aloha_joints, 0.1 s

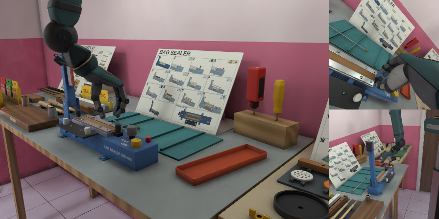R joints 61 73 120 -49 0, 271 -349 922, 0 0 -100, 48 -87 0, 25, tips 15 27 124, 24 67 126, 7 67 125. Torso joints 936. Base. Camera -499 -459 1138, 96 -5 -26, -6 -100 -1
[1.064, 1.266, 2.094, -0.860, 0.001, 0.26, 0.015, 0.027, 0.124, 0.024, 0.067, 0.126, 0.007, 0.067, 0.125, 0.936, 0.000, 0.000, 0.000]

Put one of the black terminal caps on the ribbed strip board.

[1.095, 1.307, 2.030, -0.849, -0.005, 0.26, 0.015, 0.027, 0.124, 0.024, 0.066, 0.126, 0.007, 0.067, 0.125, 0.936, 0.000, 0.000, 0.001]
